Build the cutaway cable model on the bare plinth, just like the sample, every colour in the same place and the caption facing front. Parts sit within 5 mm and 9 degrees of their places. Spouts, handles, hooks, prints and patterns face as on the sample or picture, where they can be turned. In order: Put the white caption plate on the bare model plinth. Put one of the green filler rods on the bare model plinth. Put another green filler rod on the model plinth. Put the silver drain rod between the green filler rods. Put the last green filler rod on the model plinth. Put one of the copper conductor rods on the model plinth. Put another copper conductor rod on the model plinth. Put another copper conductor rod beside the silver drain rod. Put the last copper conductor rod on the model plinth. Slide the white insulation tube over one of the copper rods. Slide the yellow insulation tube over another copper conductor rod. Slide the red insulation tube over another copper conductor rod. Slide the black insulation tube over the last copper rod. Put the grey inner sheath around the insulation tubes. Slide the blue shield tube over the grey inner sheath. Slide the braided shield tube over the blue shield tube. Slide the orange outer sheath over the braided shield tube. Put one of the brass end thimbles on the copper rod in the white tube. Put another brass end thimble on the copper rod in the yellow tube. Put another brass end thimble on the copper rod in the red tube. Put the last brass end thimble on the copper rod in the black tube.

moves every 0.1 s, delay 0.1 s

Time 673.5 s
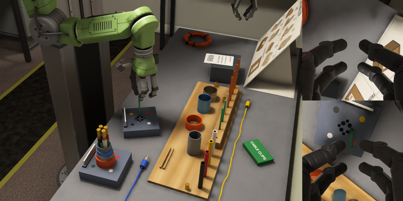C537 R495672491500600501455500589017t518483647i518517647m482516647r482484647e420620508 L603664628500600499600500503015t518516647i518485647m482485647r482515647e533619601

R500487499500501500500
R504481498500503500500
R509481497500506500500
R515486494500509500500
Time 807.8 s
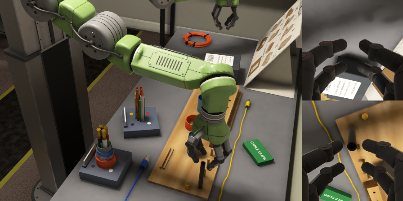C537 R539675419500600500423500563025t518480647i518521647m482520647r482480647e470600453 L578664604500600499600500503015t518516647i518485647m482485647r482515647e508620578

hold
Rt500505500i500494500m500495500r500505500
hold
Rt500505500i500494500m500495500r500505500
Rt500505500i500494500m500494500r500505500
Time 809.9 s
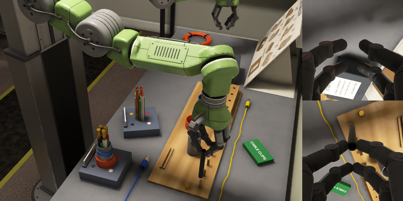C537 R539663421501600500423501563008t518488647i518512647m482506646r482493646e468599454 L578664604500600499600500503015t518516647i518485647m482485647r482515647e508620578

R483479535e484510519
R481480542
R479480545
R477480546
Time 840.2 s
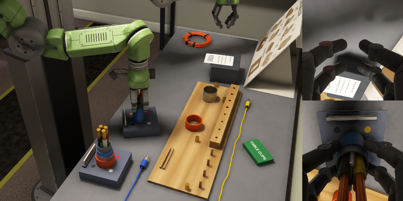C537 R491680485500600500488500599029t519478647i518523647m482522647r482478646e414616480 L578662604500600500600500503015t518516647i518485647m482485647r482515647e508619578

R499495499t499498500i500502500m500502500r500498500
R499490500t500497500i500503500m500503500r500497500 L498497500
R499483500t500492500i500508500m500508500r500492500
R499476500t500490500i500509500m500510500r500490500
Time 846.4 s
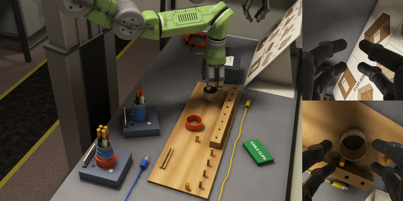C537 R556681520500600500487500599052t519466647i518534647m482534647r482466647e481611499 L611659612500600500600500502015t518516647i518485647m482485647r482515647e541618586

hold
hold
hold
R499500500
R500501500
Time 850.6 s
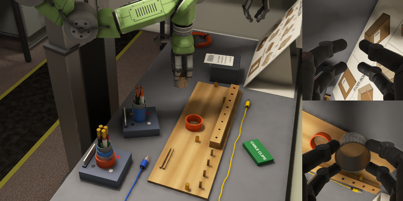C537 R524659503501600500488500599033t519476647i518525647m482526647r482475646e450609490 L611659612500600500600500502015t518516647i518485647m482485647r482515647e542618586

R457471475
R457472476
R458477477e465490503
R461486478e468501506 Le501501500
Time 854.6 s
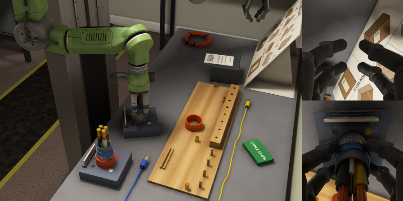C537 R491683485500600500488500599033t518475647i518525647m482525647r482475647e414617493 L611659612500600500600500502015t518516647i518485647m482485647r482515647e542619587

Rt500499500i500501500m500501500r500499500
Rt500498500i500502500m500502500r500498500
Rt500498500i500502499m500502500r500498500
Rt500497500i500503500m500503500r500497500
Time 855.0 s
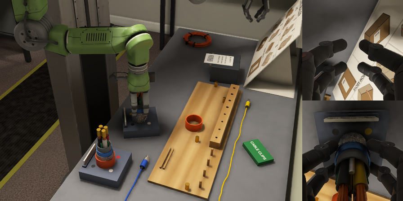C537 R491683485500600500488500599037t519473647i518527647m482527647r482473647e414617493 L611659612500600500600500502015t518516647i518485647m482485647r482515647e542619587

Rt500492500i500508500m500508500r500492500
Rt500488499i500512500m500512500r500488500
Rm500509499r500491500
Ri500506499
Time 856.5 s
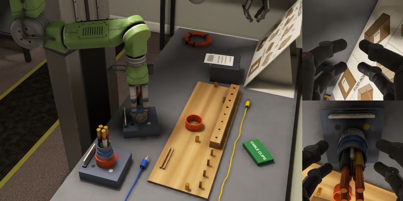C537 R491676485503600500488500599063t519460646i518539646m482539647r482461646e412615494 L611659612500600500600500502015t518516647i518485647m482485647r482515647e542619587

R499459499501500495500e496496504 Le500499500
R504466499501500495500e501501503
R511476498501500494500e507503502
R521489498501500494500e513506500
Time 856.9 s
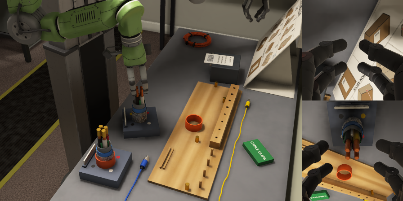C537 R491658485511599501488500599063t519460646i518539646m482539647r482461646e410613495 L611659612500600500600500502015t518516647i518485647m482485647r482515647e542618587

R529501497501500493500e519512498 Le500499500
R535512497501500493500e522514497
R540520496501500493500e523513496
R542526496501500493500
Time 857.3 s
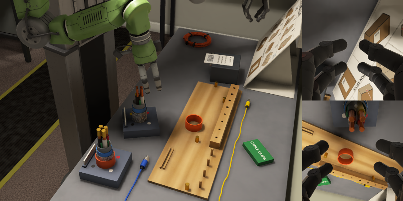C537 R503657484521598503488500599063t519460646i518539646m482539647r482461646e417617495 L611659612500600500600500502015t518516647i518485647m482485647r482515647e542618586

R542528496501500492500
R542528497500500492500
R540530497500500493500
R536530497501500493500
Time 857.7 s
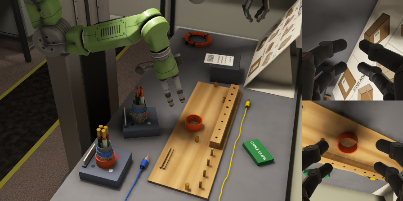C537 R520667483529596504488499599063t519460646i518539646m482539647r482461646e428622493 L611659612500600500600500502015t518516647i518485647m482485647r482515647e542619586

R529529497501500494500
R520527498500500495500
R510524499500500495500
R503518499500500496500
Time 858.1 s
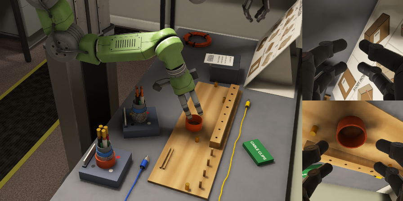C537 R536681482537593505487500599063t519460646i518539646m482539647r482461646e436626491 L611659612500600500600500502015t518516647i518485647m482485647r482515647e542619586

R500511500500500497500
R499505500
hold
hold
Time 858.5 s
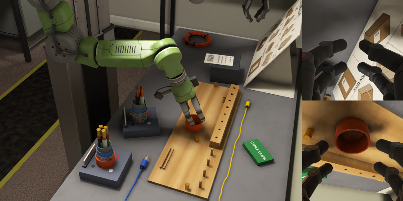C537 R537686482540591505487500599063t519460646i518539646m482539647r482461646e436626492 L611659612500600500600500502015t518516647i518485647m482485647r482515647e542619586

hold
R498503500
R497508500
R497512500
R498513499
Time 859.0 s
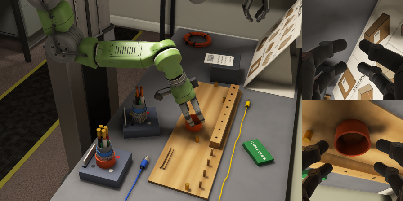C537 R537688482540591505487500599063t519460646i518539646m482539647r482461646e435626492 L611659612500600500600500502015t518516647i518485647m482485647r482515647e542619586

R499513499
R499512500
R499509500
R499506500
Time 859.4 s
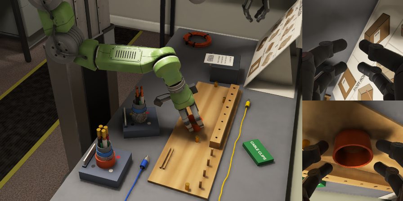C537 R537693481540591505487500599063t519460646i518539646m482539647r482461646e436627492 L611659612500600500600500502015t518516647i518485647m482485647r482515647e542619586

R499503500
hold
hold
hold
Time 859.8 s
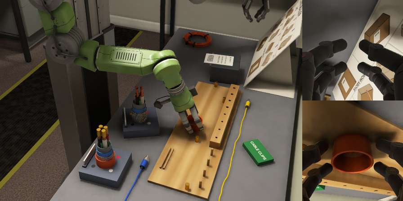C537 R537695482540591505487500599063t519460646i518539646m482539647r482461646e436627492 L611659612500600500600500502015t518516647i518485647m482485647r482515647e542619586

Rt500505500i500495500m500495500r500505500
hold
Rt500505500i500495500m500495500r500505500
Rt500505500i500495500m500495500r500505500
Rt500505500i500495500m500495500r500505500
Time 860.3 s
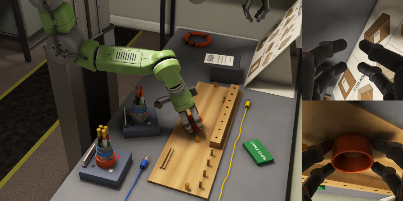C537 R537695482540591505487500599053t519465646i518535646m482535647r482466647e436627492 L611659612500600500600500502015t518516647i518485647m482485647r482515647e542619586

Rt500505500i500495500m500495500r500505500
Rt500505500i500495500m500494500r500505500
Rt500501500i500498500m500497499r500502500
Rt500504499i500493499m500492498r500507499
Rr500507498
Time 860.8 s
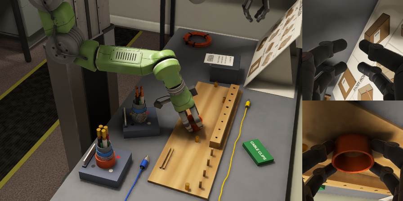C537 R537695482540591505487500599046t519469647i518531647m482531647r482469647e436627492 L611659612500600500600500502015t518516647i518485647m482485647r482515647e542619586

R498497499
R498494499
R498487500
R497479500
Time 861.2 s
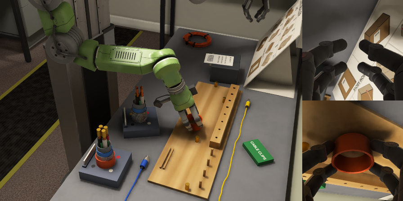C537 R536694481540591505487500599044t519470647i518530647m482531647r482470646e436627492 L611659612500600500600500502015t518516647i518485647m482485647r482515647e542619586

R492471501
R484463501
R476459501
R469456502
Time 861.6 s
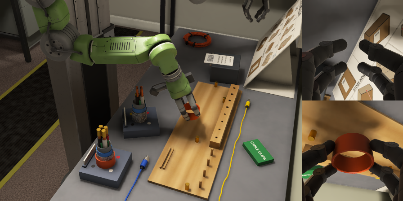C537 R533682482540591505487500599044t519470647i518530647m482531647r482470646e432625492 L611659612500600500600500502015t518516647i518485647m482485647r482515647e542619586

R464456503
R461458502
R459460502
R458462503
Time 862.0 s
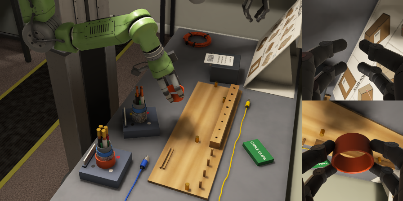C537 R517662483541591505487500599044t519470647i518530647m482531647r482470646e419620496 L611659612500600500600500502015t518516647i518485647m482485647r482515647e542619586

R457469503
R455479503e463479523 Le500499500
R456492503
R463502502
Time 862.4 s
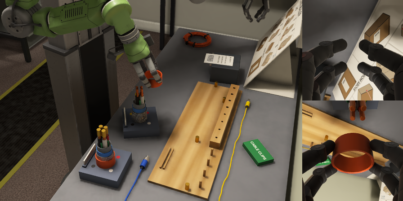C537 R500651484541591505487500599044t519470647i518530647m482531647r482470646e404611503 L611659612500600500600500502015t518516647i518485647m482485647r482515647e542618587

R473515501
R485527500
R494535500
R498537499
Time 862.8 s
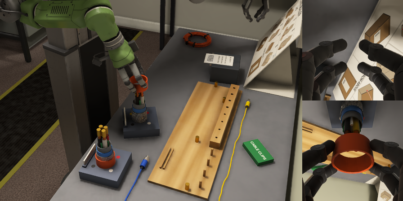C537 R490658485541591505487500599044t519470647i518530647m482531647r482470646e395604513 L611659612500600500600500502015t518516647i518485647m482485647r482515647e542618586

R499533499
R498524499
R499514499
R498507500500501500500
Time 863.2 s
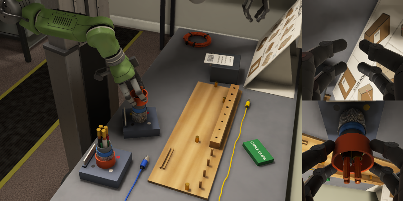C537 R490671485540591505487500599044t519470647i518530647m482531647r482470646e395605513 L611659612500600500600500502015t518516647i518485647m482485647r482515647e542618586

R499503500
hold
hold
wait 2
R499504499
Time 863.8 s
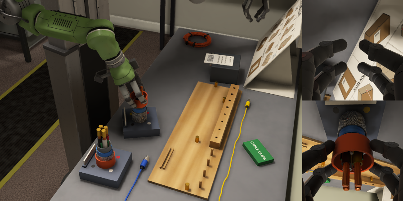C537 R490672485540591505488500599044t519470647i518530647m482531647r482470646e395606513 L611659612500600500600500502015t518516647i518485647m482485647r482515647e542618586

R498508499
R498509499
R499508499
R499508500
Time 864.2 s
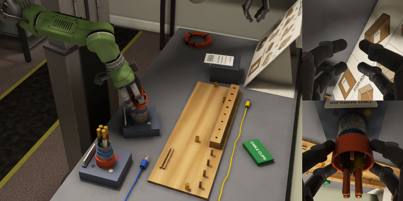C537 R490674485540591505488500599044t519470647i518530647m482531647r482470646e395606513 L611659612500600500600500502015t518516647i518485647m482485647r482515647e542618586

R499507500
R499506499
R499506499
R499507500
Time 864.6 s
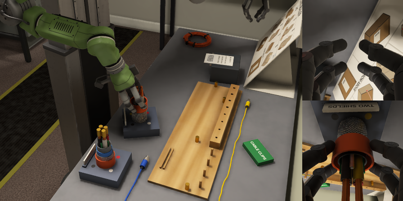C537 R490678485540591505488500599044t519470647i518530647m482531647r482470646e396607513 L611659612500600500600500502015t518516647i518485647m482485647r482515647e542618586

R499509500
R500512499
R501516499
R501517500
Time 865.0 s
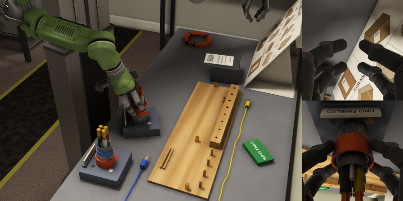C537 R490682485540591505488500599044t519470647i518530647m482531647r482470646e396608513 L611659612500600500600500502015t518516647i518485647m482485647r482515647e542618586

R500515500
R499512500
R498508500
R499504499
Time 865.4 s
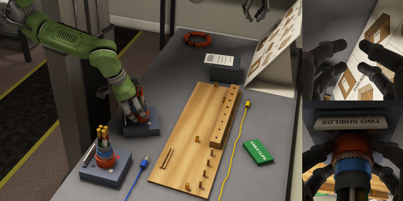C537 R491688485540591505488500599044t519470646i518530647m482531647r482470646e397609511 L611659612500600500600500502015t518516647i518485647m482485647r482515647e542618586

R499501499
hold
hold
hold
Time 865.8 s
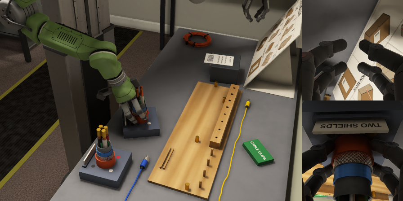C537 R491689485540591505488500599044t519470646i518530647m482531647r482470646e398609511 L611659612500600500600500502015t518516647i518485647m482485647r482515647e542618586

hold
hold
R500501499
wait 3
Rt500502500i500497500m500497500r500503500
Rt500501500i500499500m500499500r500501500
Rt500499500i500501500m500501500r500499500
Rt500498500i500502500m500502500r500498500
Rt500497500i500502500m500502500r500498500
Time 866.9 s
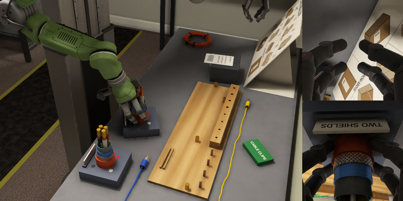C537 R491689485540591505488500599046t519469647i518531647m482532647r482469647e398610511 L611659612500600500600500502015t518516647i518485647m482485647r482515647e542618586

Rt500497500i500503500m500503500r500497500
Rt500494500i500506500m500505500r500494500
Rr500495500
hold
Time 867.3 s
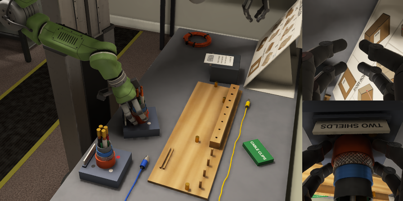C537 R491689485540591505488500599053t519465647i518534647m482535647r482465646e398610511 L611659612500600500600500502015t518516647i518485647m482485647r482515647e542618586

hold
Rm500501500
hold
R499497500
R499493500
R499485499
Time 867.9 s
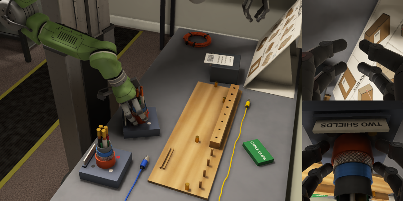C537 R491689485540591505488500599060t519462647i518538647m482538647r482462646e398610511 L611659612500600500600500502015t518516647i518485647m482485647r482515647e542618586

R499477499
R499467500500500501500
R500458500e496496499
R499453500e497497500
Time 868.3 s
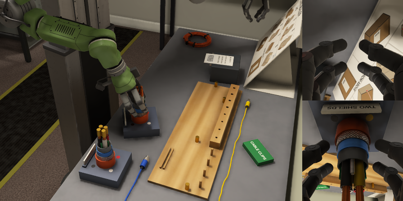C537 R491677485540592505488500599060t519462647i518538647m482538647r482462646e396607511 L611659612500600500600500502015t518516647i518485647m482485647r482515647e542618586

R499451499500500501500e500498498
R500455498500501502500e504500495
R502465495500504502500e508504493
R505476491500507502500
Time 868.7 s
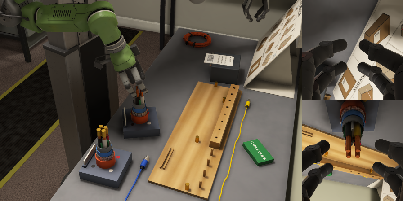C537 R491658484538592504489500599060t519462647i518538647m482538647r482462646e395606511 L611659612500600500600500502015t518516647i518485647m482485647r482515647e542618587

R507485487500511502500
R508491484501513502500
R508496482501515503500
R509499482500516503500
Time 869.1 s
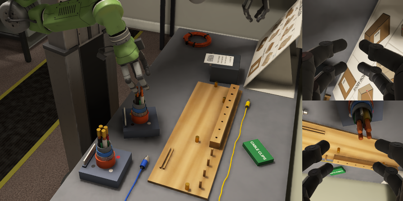C537 R494652479535593499506499600060t519462647i518538647m482538647r482462646e401610508 L611659612500600500600500502015t518516647i518485647m482485647r482515647e542618586

R509501481500517502500
R509503481500516502500
R509505480501516503500
R508507480501516503500
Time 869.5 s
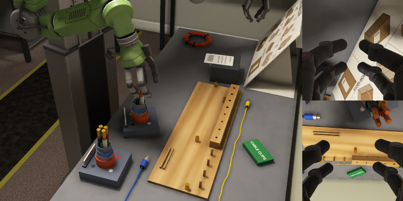C537 R498653471530595491529500596060t519462647i518538647m482538647r482462646e409614505 L611659612500600500600500502015t518516647i518485647m482485647r482515647e542618586

R508508481501517503500
R508508481501517503500
R508509481501516502500
R508509481501516502500
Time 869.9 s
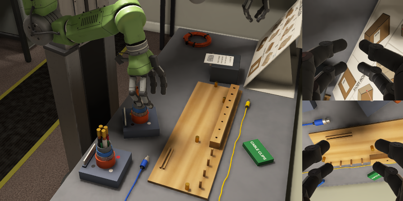C537 R502657462523596486552500586060t519462647i518538647m482538647r482462646e419618502 L611659612500600500600500502015t518516647i518485647m482485647r482515647e542618586

R508508481502516503500
R507508481502516503500
R507508481502516502500
R507508481502517502500
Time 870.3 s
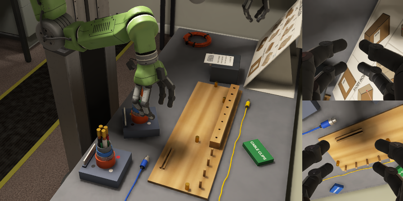C537 R505661455516598485570500571060t519462647i518538647m482538647r482462646e429620499 L611659612500600500600500502015t518516647i518485647m482485647r482515647e542618586

R507509481502517502500
R507509481502516501500
R506508481502516501500
R506508482502516501500
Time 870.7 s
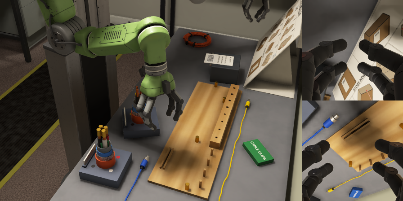C537 R509664447510598485584500555060t519462647i518538647m482538647r482462646e438621495 L611659612500600500600500502015t518516647i518485647m482485647r482515647e542618586

R507508482503516501500
R507508482503516501500
R507508481503516501500
R506509482502516501500
